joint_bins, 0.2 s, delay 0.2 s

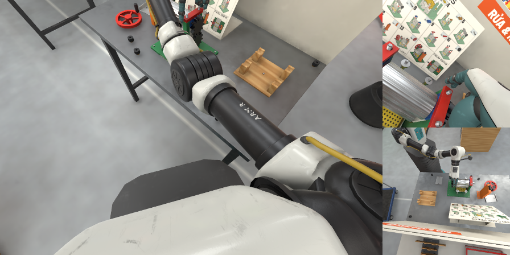R joints 72 -15 47 -43 -99 56, 680 -181 195, -5 -4 -100, 54 -84 1, 96, tips 15 -11 124, 24 104 125, 6 104 125, -10 41 65, -22 40 59. Torso joints 275. Base. Camera 99 -18 550, 39 -12 -91, -25 -97 2

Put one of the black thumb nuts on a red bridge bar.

134 130 131 129 123 118 255 128 128 128 128 128 128 128 128 128 128 128 128 128 128 128 128 128 128 128
